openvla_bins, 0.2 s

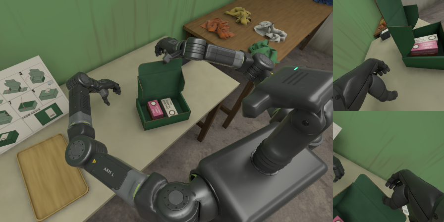R -24 -239 869, -30 31 90, -52 -85 12, 29, tips 15 25 124, 21 69 125, 4 69 125, -12 69 122, -27 72 109. L -265 -66 964, 7 58 81, -50 72 -48, 62, tips 15 -8 124, 21 -85 125, 4 -86 125, -12 -86 122, -28 -89 109. Base. Camera 1644, 10 -60 -79

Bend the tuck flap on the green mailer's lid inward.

126 140 145 125 129 127 77 128 128 128 128 128 128 128 128 128 128 128 128 128 128 128 128 128 128 128 128 128 166 128 128 128 128 128 128 128 128 128 128 128 128 128 128 128 128 128 128
